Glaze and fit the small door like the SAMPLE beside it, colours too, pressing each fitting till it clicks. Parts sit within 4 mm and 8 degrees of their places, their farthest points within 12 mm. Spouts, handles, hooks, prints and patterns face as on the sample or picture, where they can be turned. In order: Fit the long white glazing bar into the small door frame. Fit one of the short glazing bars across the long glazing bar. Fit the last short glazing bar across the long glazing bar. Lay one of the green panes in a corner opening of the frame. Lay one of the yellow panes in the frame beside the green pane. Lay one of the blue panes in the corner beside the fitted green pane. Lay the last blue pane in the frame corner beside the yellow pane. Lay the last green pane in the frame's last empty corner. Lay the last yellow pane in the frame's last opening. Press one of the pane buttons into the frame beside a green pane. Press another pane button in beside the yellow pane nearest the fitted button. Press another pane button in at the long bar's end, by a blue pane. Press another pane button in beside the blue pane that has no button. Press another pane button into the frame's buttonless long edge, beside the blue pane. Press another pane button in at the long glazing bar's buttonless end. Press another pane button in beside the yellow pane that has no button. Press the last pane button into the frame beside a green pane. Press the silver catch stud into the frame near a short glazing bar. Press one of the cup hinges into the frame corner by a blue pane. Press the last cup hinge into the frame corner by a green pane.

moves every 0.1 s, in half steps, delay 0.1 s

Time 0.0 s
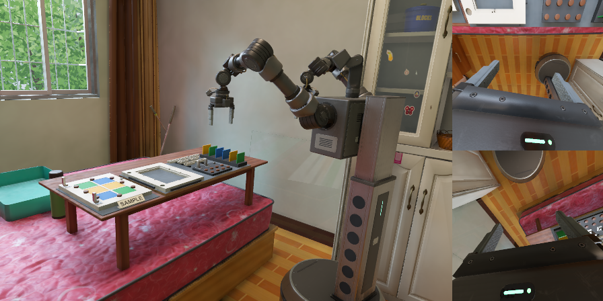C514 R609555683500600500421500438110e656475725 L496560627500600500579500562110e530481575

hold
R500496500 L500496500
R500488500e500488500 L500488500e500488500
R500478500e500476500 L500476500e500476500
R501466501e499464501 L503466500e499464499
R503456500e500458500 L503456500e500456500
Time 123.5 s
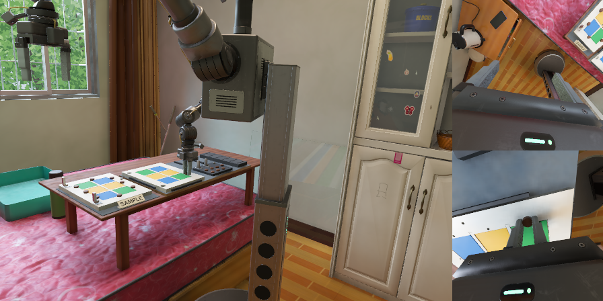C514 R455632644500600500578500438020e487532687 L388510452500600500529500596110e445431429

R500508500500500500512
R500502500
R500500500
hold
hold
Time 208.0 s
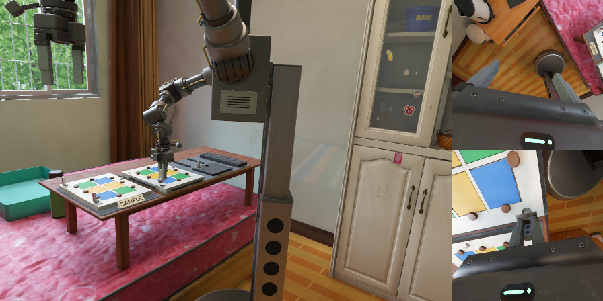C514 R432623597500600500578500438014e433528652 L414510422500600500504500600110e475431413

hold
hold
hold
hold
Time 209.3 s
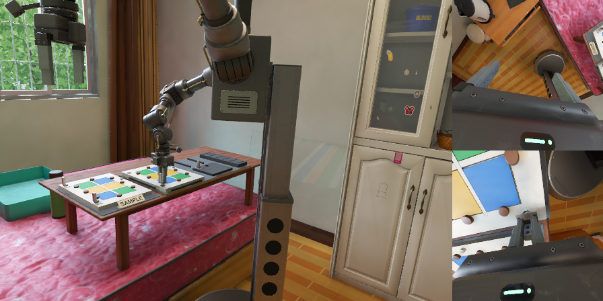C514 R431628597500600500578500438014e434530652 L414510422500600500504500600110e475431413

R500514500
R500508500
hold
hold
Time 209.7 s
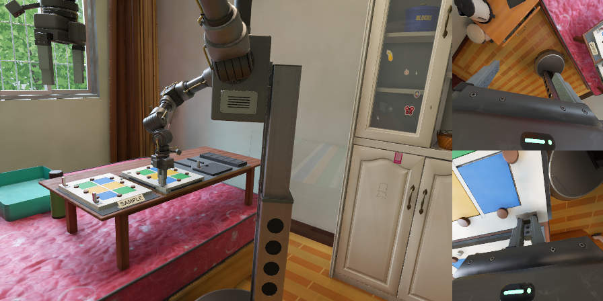C514 R431630597500600500578500438014e434531651 L414510422500600500504500600110e475431413

hold
R500506500
R500512500
R500516500
R500516500
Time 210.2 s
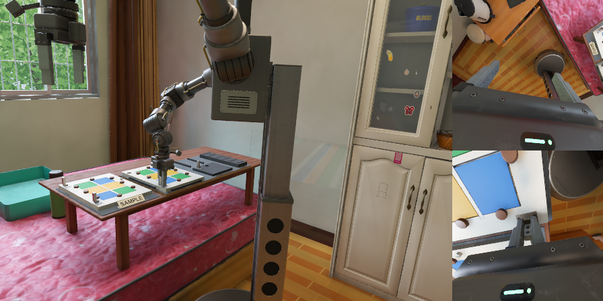C514 R431631597500600500578500438014e435532651 L414510422500600500504500600110e475431413

hold
hold
hold
R500508500500500500514
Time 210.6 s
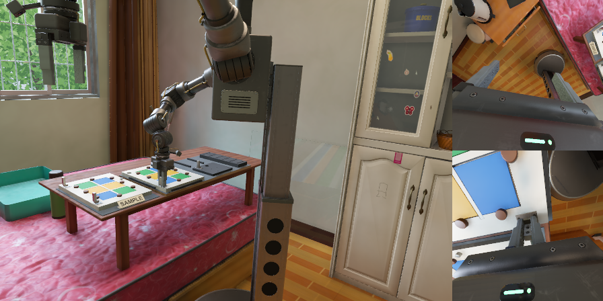C514 R431631597500600500578500438014e435533651 L414510422500600500504500600110e475431413

R500500500
hold
hold
hold
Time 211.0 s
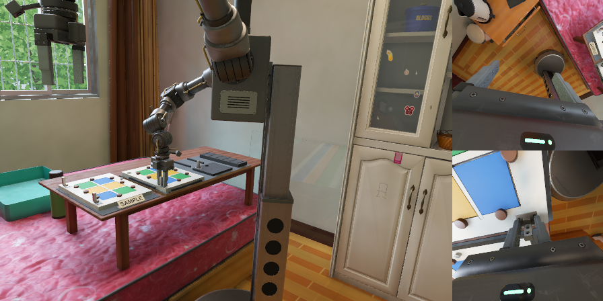C514 R431631597500600500578500438028e435533651 L413510422500600500504500600110e475431413

hold
hold
hold
R500478500
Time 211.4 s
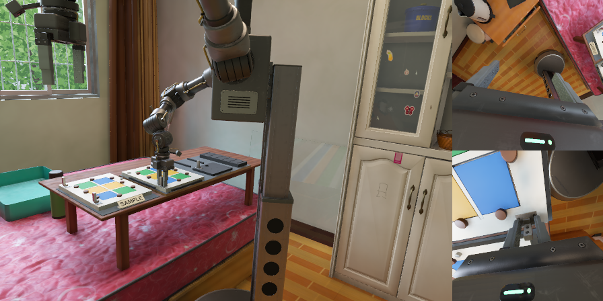C514 R431631597500600500578500438028e435533651 L414510422500600500504500600110e475431413

R501456501
R501428504e483450512
R507420513500500500504
R516432535
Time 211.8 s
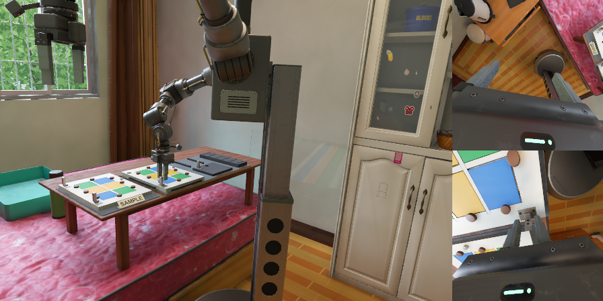C514 R432619598499600500578500438028e432525653 L414510422500600500504500600110e475430413

R529458565
R543482597
R551496617
R556500626
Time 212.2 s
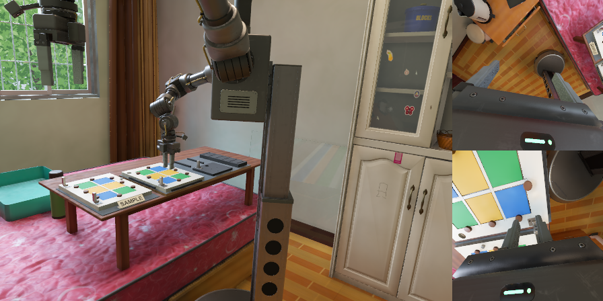C514 R439613615499600500578500438032e442520670 L413510422500600500504500600110e475430413

R557500628e611470610
R557500628e619462601
R556500626
R557500625
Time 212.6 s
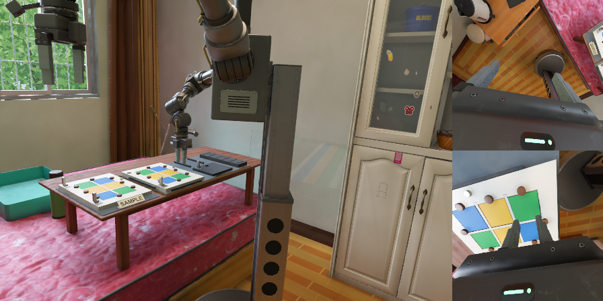C514 R449614637500600500578500438032e459515687 L414510422500600500504500600110e475430413

R557500628
R559500629
R554500625
R550502612
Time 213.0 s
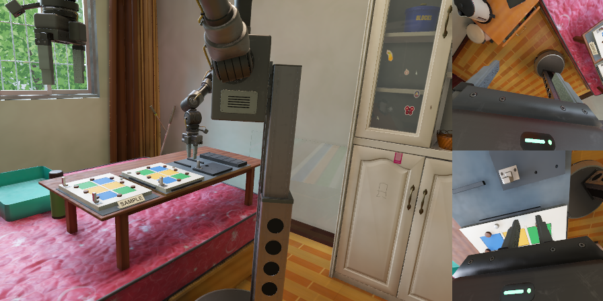C514 R462614665500600500578500437032e493504702 L414510422500600500504500600110e475431413

R541506593
R526520559
R513532529
R504526510
